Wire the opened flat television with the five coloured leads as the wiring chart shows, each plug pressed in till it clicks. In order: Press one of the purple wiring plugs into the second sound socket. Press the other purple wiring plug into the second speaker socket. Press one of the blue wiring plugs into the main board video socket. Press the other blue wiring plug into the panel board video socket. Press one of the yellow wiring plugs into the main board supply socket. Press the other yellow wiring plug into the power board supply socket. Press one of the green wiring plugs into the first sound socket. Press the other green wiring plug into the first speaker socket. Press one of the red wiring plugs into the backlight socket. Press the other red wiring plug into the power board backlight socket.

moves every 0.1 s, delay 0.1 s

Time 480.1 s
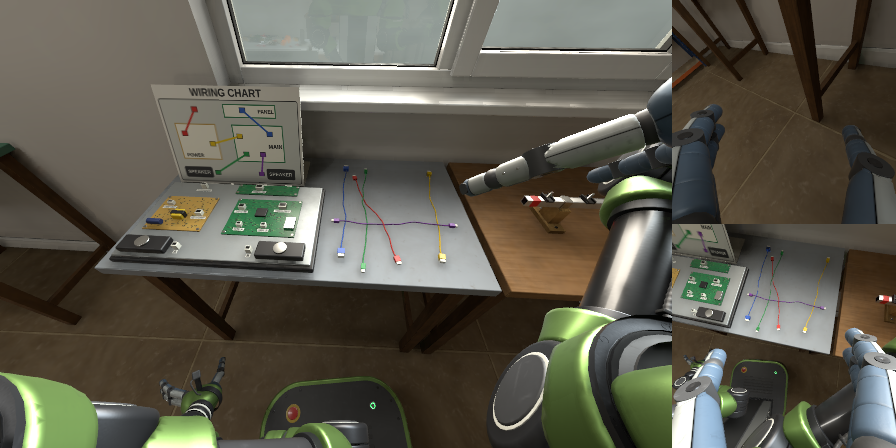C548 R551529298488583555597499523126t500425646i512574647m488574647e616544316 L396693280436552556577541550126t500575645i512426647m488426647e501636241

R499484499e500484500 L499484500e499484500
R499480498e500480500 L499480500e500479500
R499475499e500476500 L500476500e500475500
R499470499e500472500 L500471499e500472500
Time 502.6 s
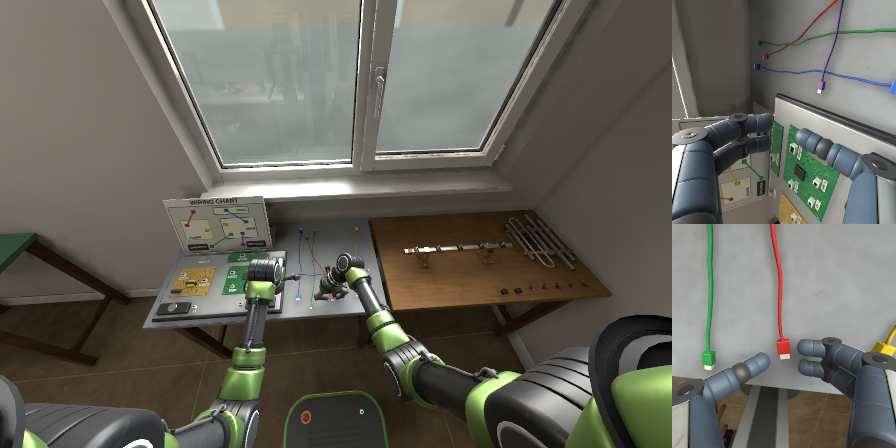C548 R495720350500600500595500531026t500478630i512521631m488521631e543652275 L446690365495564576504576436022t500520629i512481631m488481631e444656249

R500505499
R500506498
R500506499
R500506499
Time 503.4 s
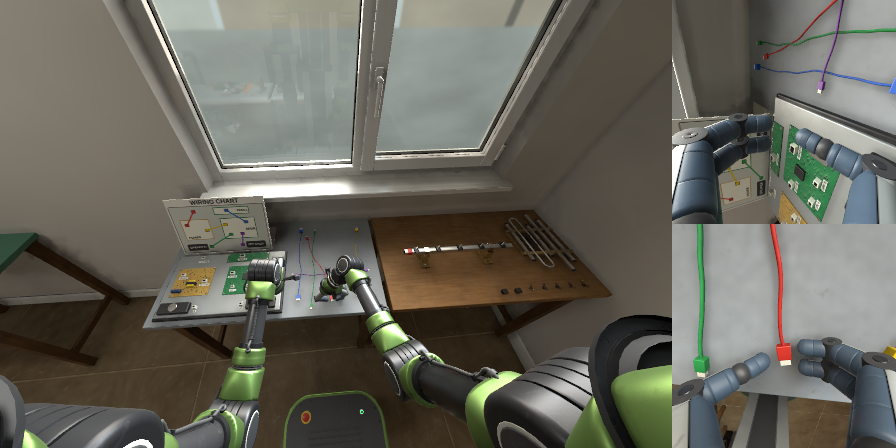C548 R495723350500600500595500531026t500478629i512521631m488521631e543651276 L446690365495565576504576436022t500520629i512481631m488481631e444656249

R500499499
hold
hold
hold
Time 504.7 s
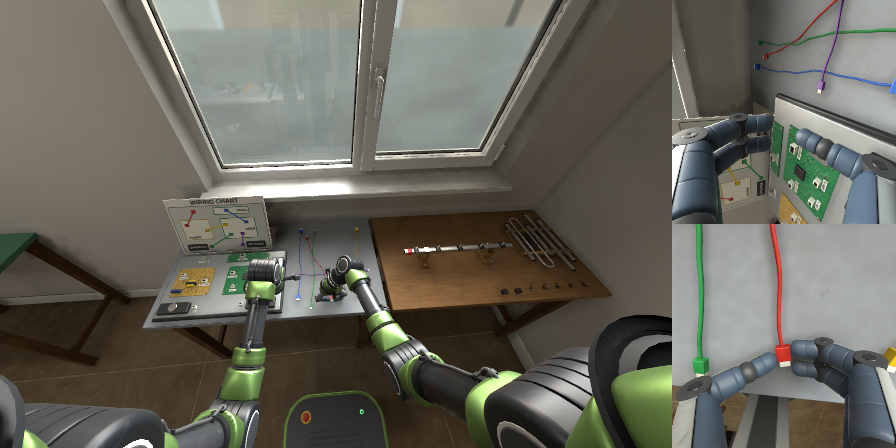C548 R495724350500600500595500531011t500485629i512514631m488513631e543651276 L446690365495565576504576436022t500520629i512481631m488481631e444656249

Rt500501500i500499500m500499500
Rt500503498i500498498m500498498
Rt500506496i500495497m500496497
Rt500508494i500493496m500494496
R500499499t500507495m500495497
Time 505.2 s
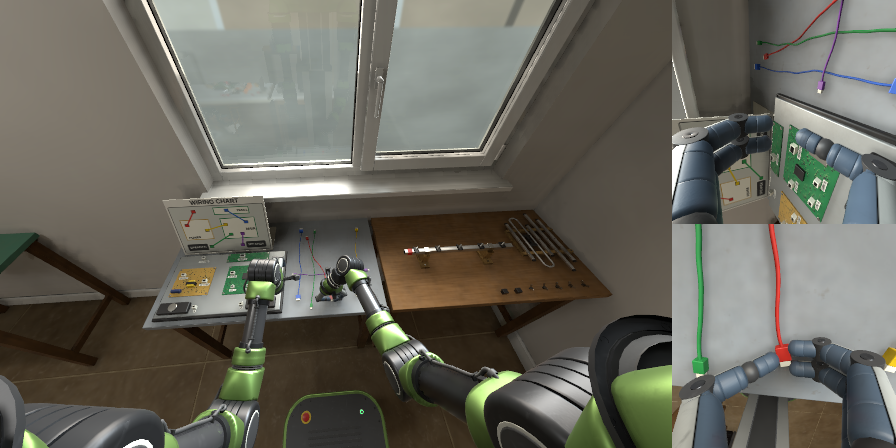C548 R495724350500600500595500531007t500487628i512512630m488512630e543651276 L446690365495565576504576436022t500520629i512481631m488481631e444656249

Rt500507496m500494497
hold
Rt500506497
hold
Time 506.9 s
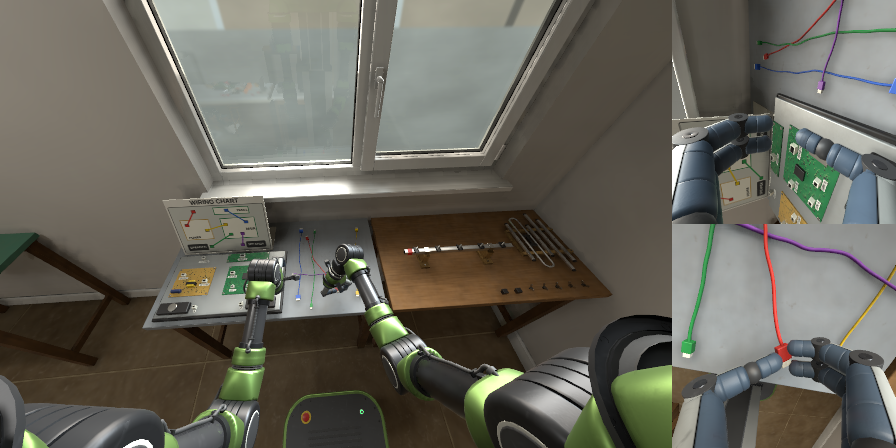C548 R503712356513599508585485551005t500490627i512512631m488512630e542650280 L446690365495565576504576436022t500520629i512481631m488481631e444656249

R525491524508482489500
R524493523508481489500 L501500499
R523493523508480490500 L502504502497499500500
R521494522508480491500t500502500i500493495m500493496 L504509506494498499500
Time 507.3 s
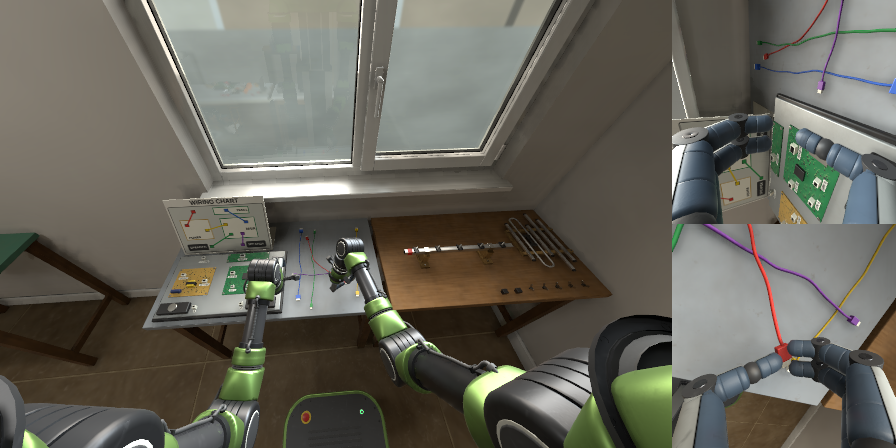C548 R511710364521596520571471565005t500490627i512512631m488512630e541649283 L446690365495565576504576436022t500520629i512481631m488481631e444656249

R519494522508479493500 L506515511491498498500
R517493523508479494500 L508521514488497498500
R514492525508479495500 L509525515485497498500
R512491526508478496500 L509526516484497498500
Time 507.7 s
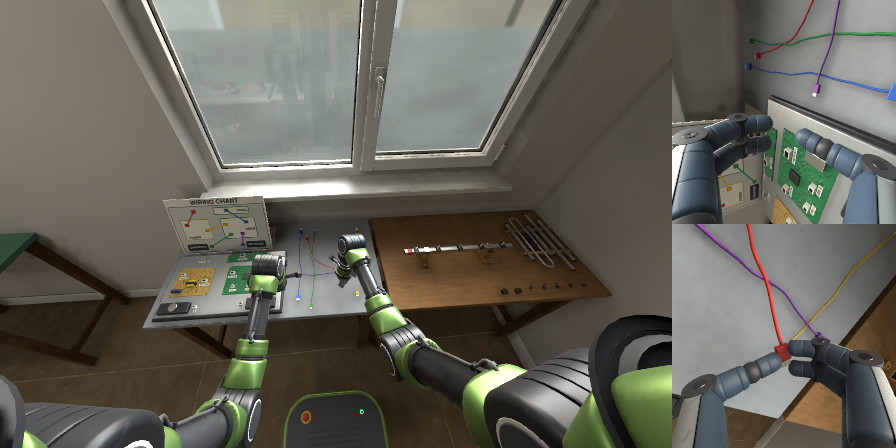C548 R517708371522592533552460576005t500489628i512512631m488511631e541648285 L448695369495572570507570429022t500520629i512481631m488481631e445654258

R510491527507478497500 L509526516483497498500
R510492528507478497500 L508526516483498499500
R510493528506478497500 L508525515483498499500
R510495528506478498500 L507525515483499499500
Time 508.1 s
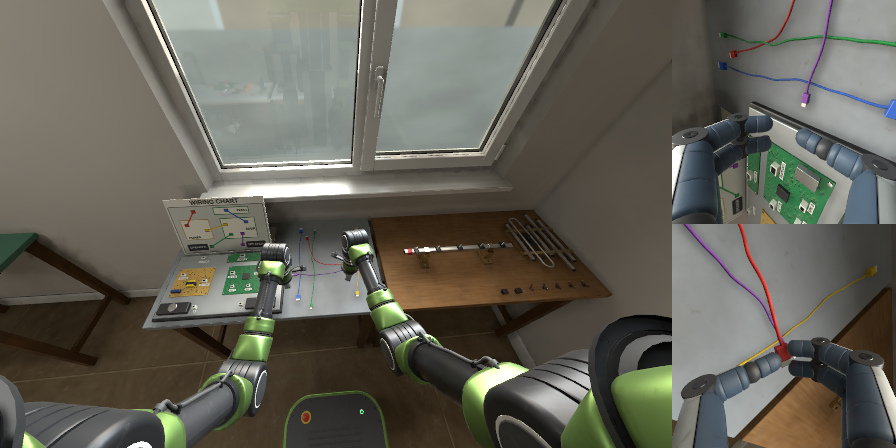C548 R519706379517589543534454582005t500489628i512512631m488511630e542647287 L450703373494582557510558419022t500520629i512481631m488481631e446652269

R510496528506477498500 L507523514483499498500
R511498528506477498500 L506522512483499498500
R511499527505477499500 L504521509483499498500
R511499527505478499500 L502520505484500498500
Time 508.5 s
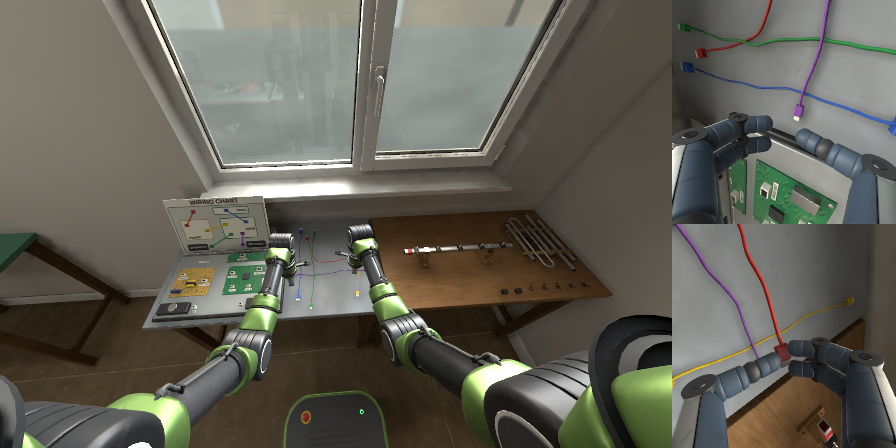C548 R522705388507585552513448584005t500489628i512512631m488511630e543645290 L452711377495591541512542410022t500520629i512481631m488481631e447645284

R510499525505479500500 L501517502486500498500
R509499523505480500500 L499513499489500498500
R507499518504483500500 L499509497491500499500
R506499513503487500500 L499506496493500499500
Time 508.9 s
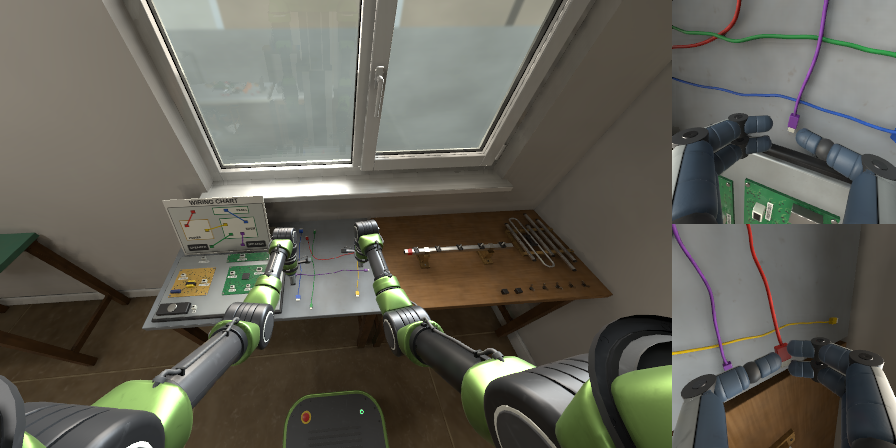C548 R525704397495583556493444582005t500489628i512512631m488511630e544643295 L453717378496596526513527405022t500520629i512481631m488481631e447637296

R504498508502492500500 L499503496
hold
R501499501
hold
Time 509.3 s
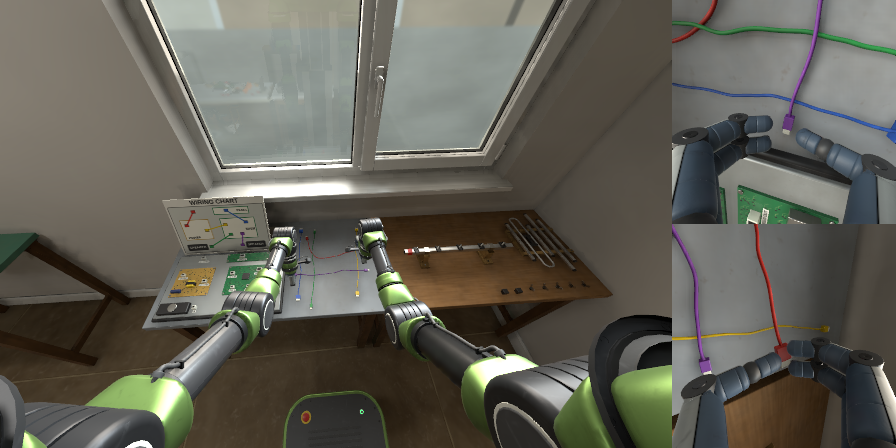C548 R526704400488581557484442580005t500489628i512512631m488511630e545641297 L452719377497598520513521403022t500520629i512481631m488481631e447633301

hold
Rt500502500i500492494m500493495
hold
L500501499500502500500
L500504499500504500500
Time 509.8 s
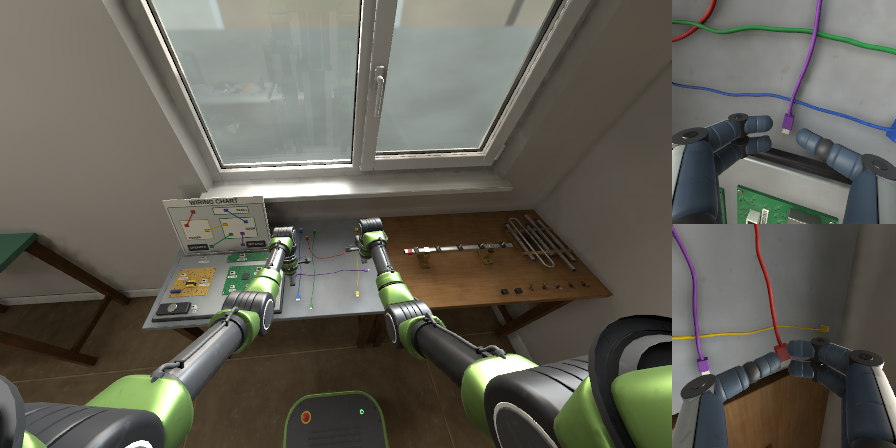C548 R526704401488581557484442579006t500488629i512511630m488511630e545641297 L452719377497598520513521403022t500520629i512481631m488481631e447633301

L500506499500506500500
Rt500505498i500493495m500494496 L500507499500506500500
R500499499500499501500 L500506498
L501505498
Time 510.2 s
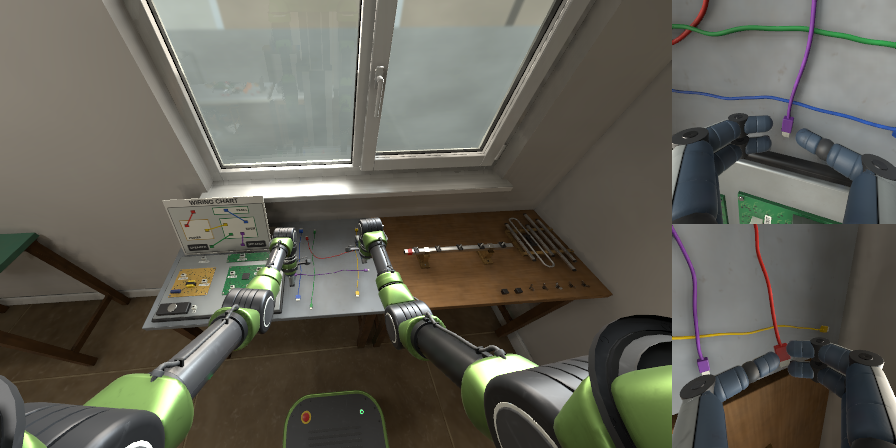C548 R526704401488581557484442579006t500487629i512511630m488511630e545641297 L452721377499598520508520402022t500520629i512481631m488481631e447631302

L501504499
R500499499500500500500 L500504499
L500503499
R500499499500500500500 L500499499
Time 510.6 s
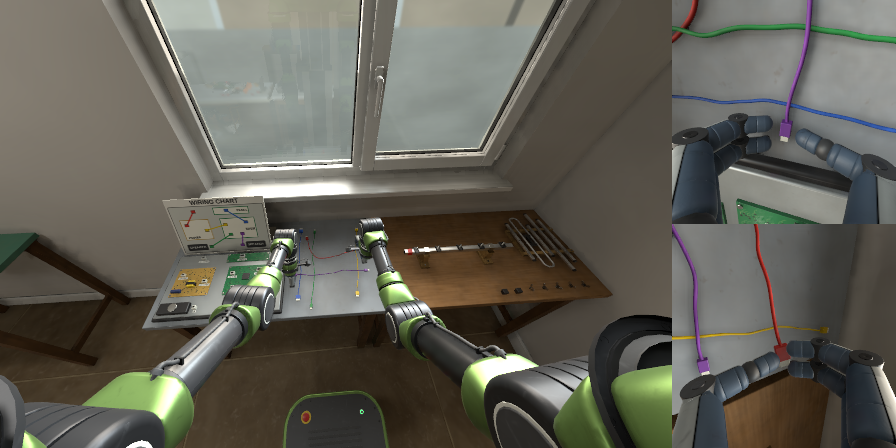C548 R526704401487581557483441579006t500487629i512511630m488511630e545641297 L453723377499598520507520402022t500520629i512481631m488481631e447630304

L500498498t500501501
hold
Lt500502501
L500499498
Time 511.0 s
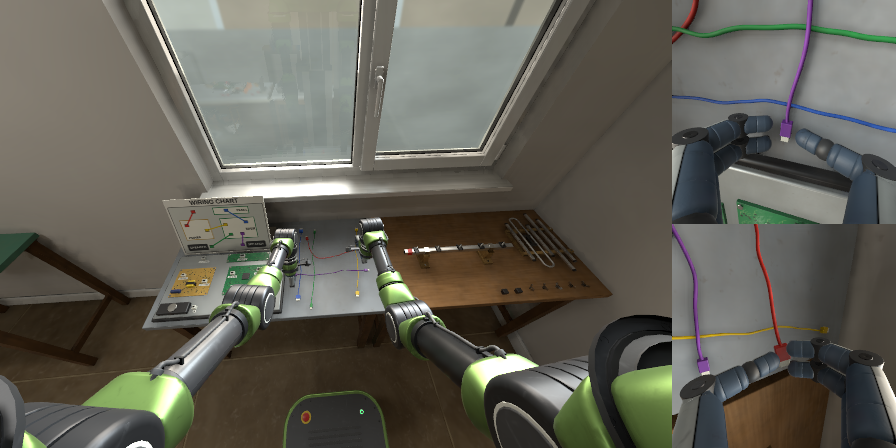C548 R526704401487581557483442579006t500487629i512511630m488511630e545641297 L453723377499598520507520402022t500520629i512481631m488481631e448631303

hold
Lt500500501i500502500m500502500
Lt500496500i500505500m500505500
Lt500495500
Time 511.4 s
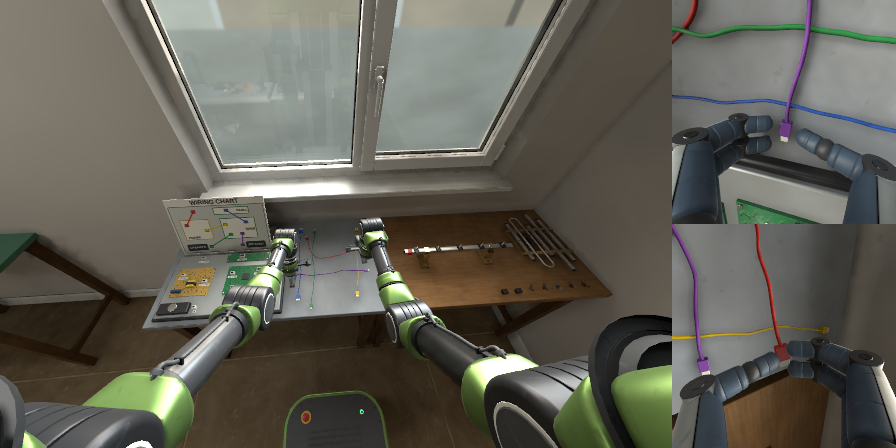C548 R526704401487581557483442579006t500487629i512511630m488511630e545641297 L453723377499598520507520402020t500519629i512483631m488483631e447631303

Lt500495500i500505500m500505500
Lt500495500i500505500m500505500
Lt500495500i500505500m500505500
Lt500495500i500505500m500505500
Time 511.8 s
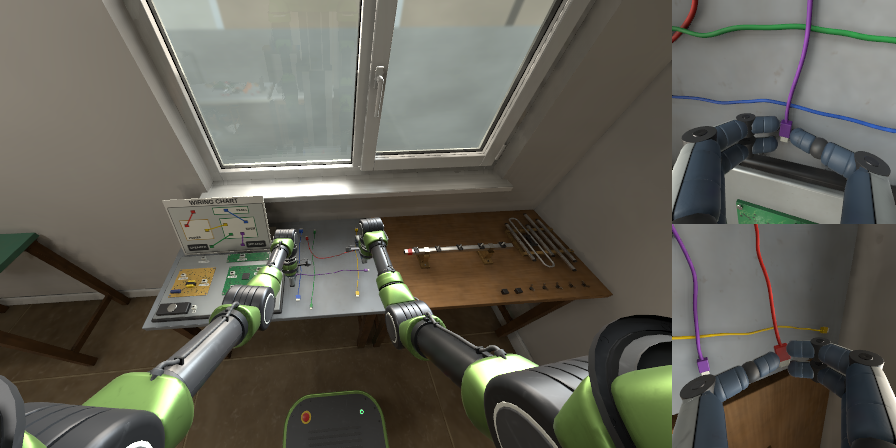C548 R526704401487581557483442579006t500487629i512511630m488511630e545641297 L453723377499598520507520402007t500513629i512488631m488489631e448631303

Lt500495500i500502500m500505500
Lt500499499m500501499
L500501498t500497498i500503498m500503498
Lt500494496i500506497m500505496
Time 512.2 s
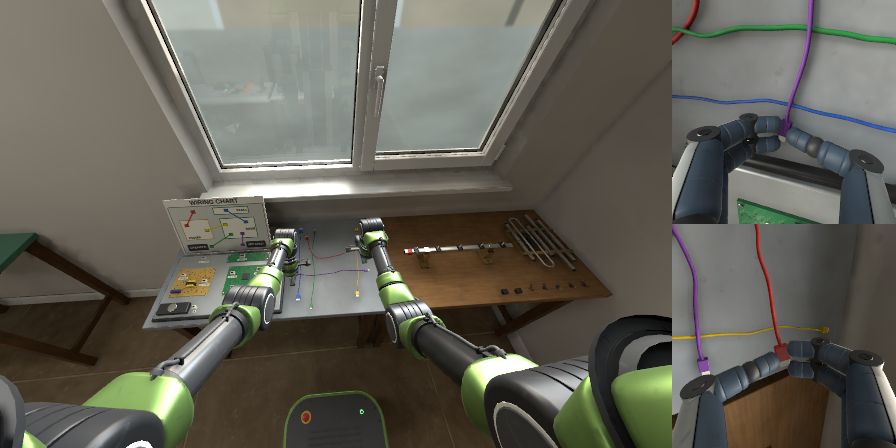C548 R526704401487581557483442579006t500487629i512511630m488511630e545641297 L453723377499598520507520402004t500511630i512489631m488490631e447631303

Ri500494496 Lt500493495i500507496m500507496
L499501498
Lt500493496
hold
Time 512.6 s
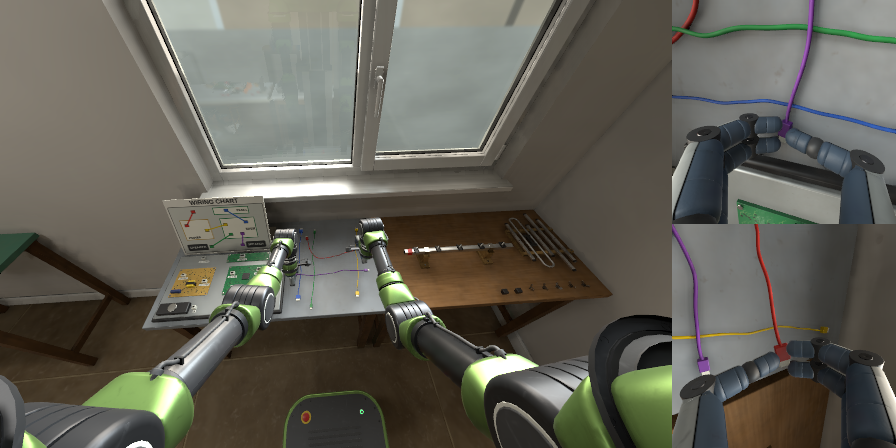C548 R526704401487581557483442579006t500487629i512511630m488511630e545641297 L453723378499598520507520402003t500510628i512490630m488490631e447630304

hold
L500497498
L500493498501500500500
L500488498504500500500
L500483498508500501500
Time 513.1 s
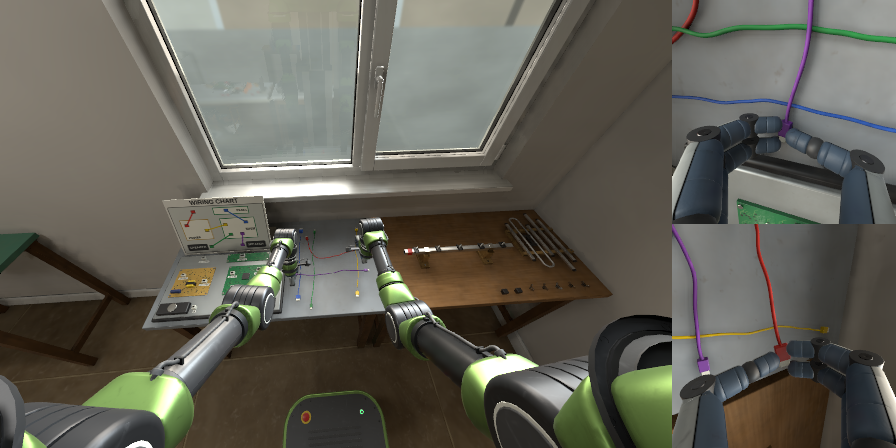C548 R526704401487581557483442579006t500487629i512511630m488511630e545641297 L453722377499598521507521402003t500510628i512490631m488491631e447632301

L500483500511500501500
L500485503512500501500
L500483506515500501500
L499479507518500501500
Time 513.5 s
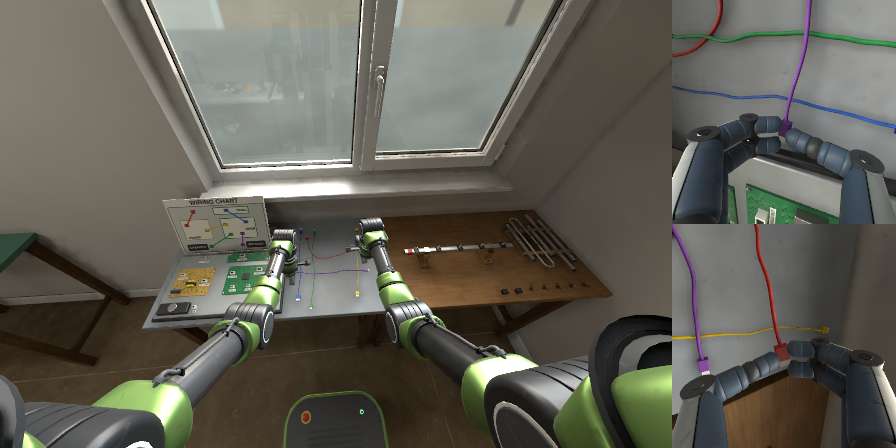C548 R526704401487581557483442579006t500487629i512511630m488511630e545641297 L453718378498596529507530405003t500510628i512490631m488491631e447638294

L497470504521500501500
L495462497523499501500
L492458485523499502500
Rt500506497 L489457475523499503500
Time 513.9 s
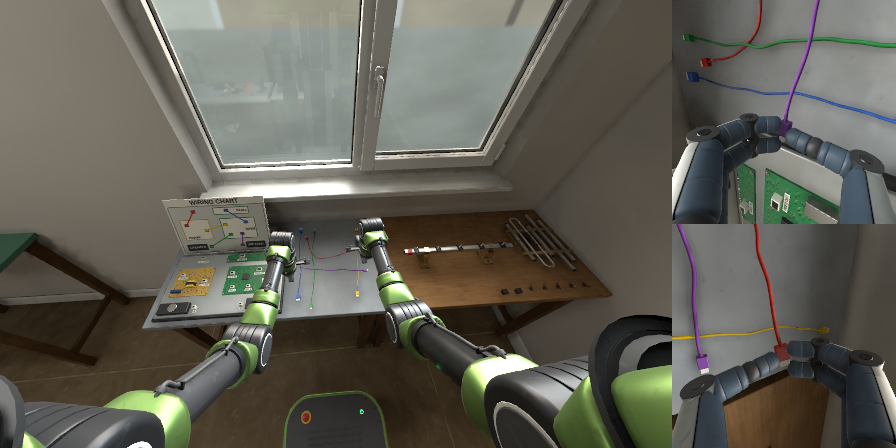C548 R526704400487581557483442579006t500487629i512511630m488511630e545641297 L452710380497588548506548413003t500510628i512490631m488491631e447646282

L485458470522500504500
L481460471523500505500t500494497m500507496
L480461477523501505500
L479461484524501506500
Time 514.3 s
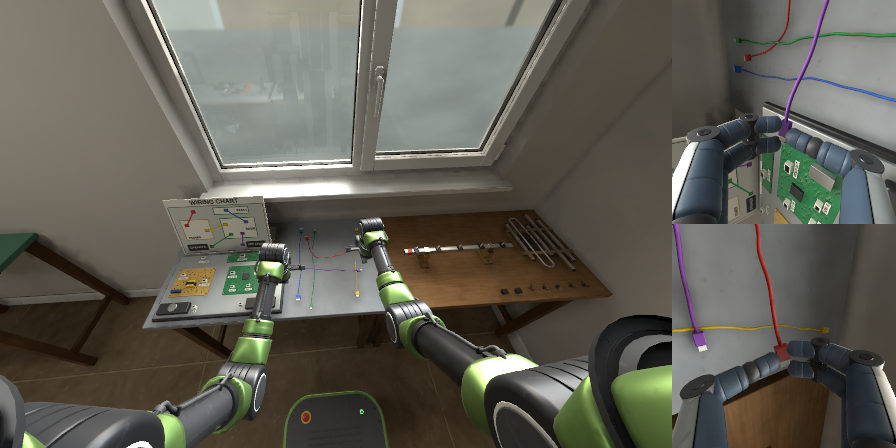C548 R526704401487581557483442579006t500488628i512511630m488511630e545641298 L447695373494571570504570429003t500510628i512490631m488491631e445654258

L480460492524502506500
L481460496524502507500
L481459500524503507500
L481459503524503507500
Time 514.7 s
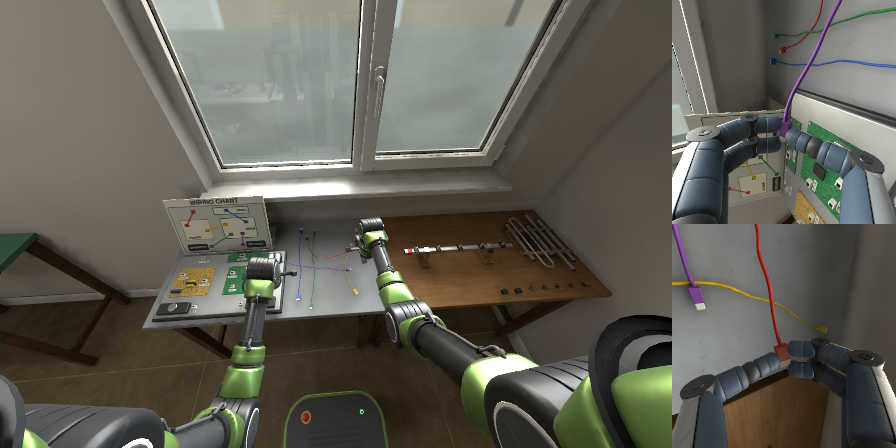C548 R526704401487581557483442579006t500488628i512511630m488511630e545641298 L441683371491551585498586448003t500510628i512490631m488491631e444656246

L482458505523503508500
L482458507523503509500
L483458508522503510500
L483458508522503510500
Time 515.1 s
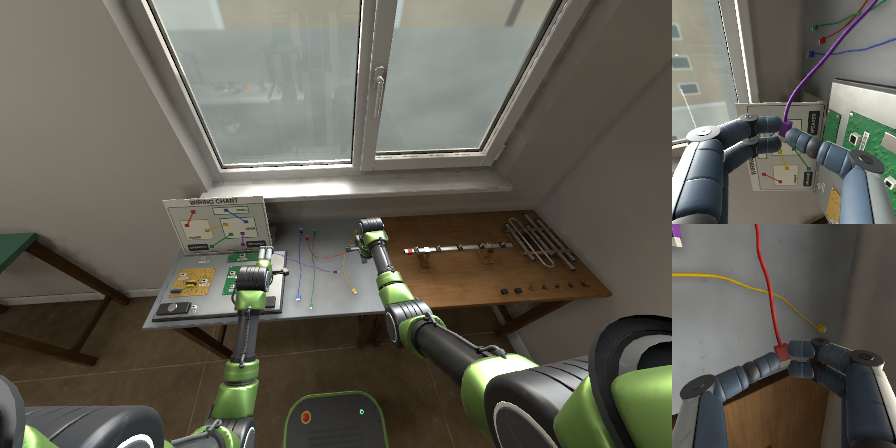C548 R526704401487581557483442579006t500488628i512511630m488511630e545641298 L436671372491531595490594468003t500510628i512490631m488491631e444656241

L486462508520503510500
L488467507517502509500
L491474505513502507500
L494479504510501506500
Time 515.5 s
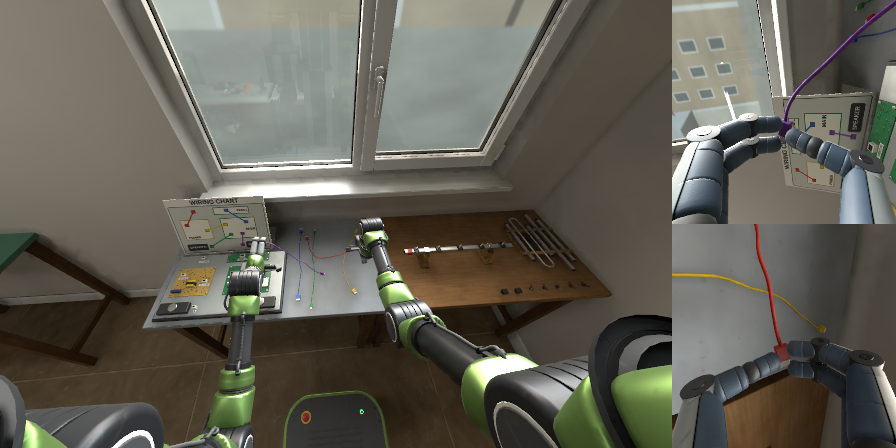C548 R526704401487581557483442579006t500488628i512511630m488511630e545641298 L431658376492508599478597491003t500510628i512490631m488491631e444656238

L503481502
R500499498500501500500 L514481502504500502500
R499499495499504500500 L525481502t500495498i500508495m500507495
R497499490498508500500 L532481502
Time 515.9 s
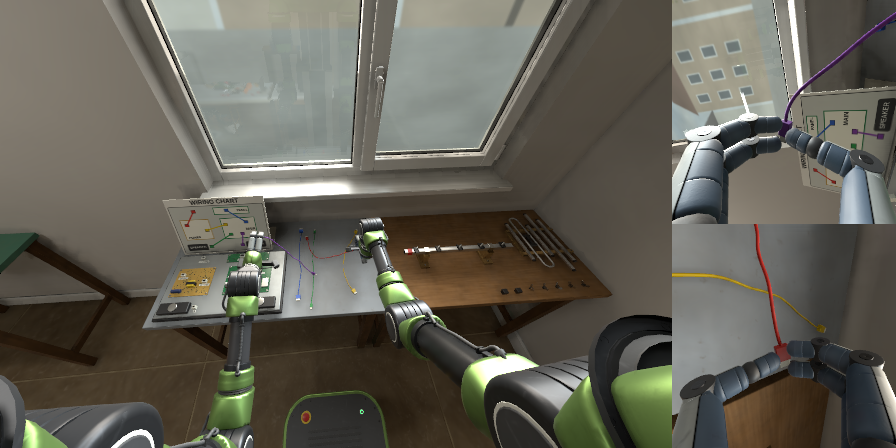C548 R526704401487581557484442580006t500488628i512511630m488511630e545641298 L432651377493500600474597498003t500510628i512490631m488491631e444656238

R495499483496514500500 L534482502
R494499478495519499500 L533483501
R492498474495522500500 L530485501
R491498472495523500500 L526486500
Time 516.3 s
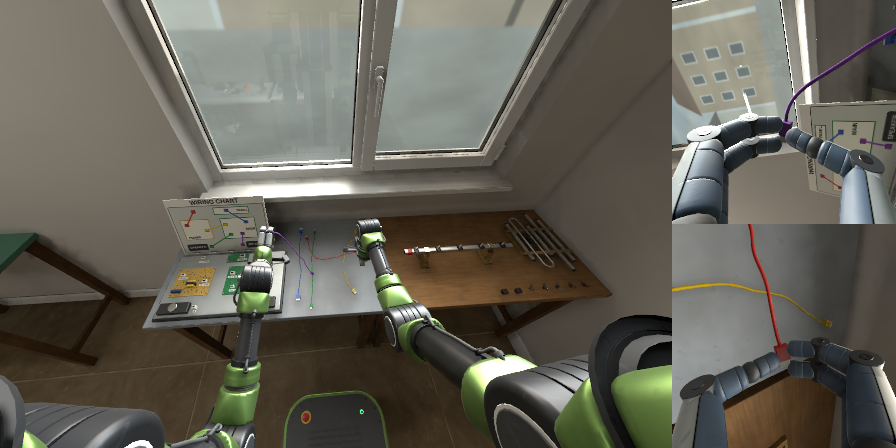C548 R525704396496583555496445583006t500488628i512511630m488511630e544643295 L442646378493500600474597498003t500510629i512490631m488491630e444656241

R490499470494524501500 L522486500
R490500470494524501500 L518485500
R490502469493524502500 L513484500
R490504468493524502500 L508483500
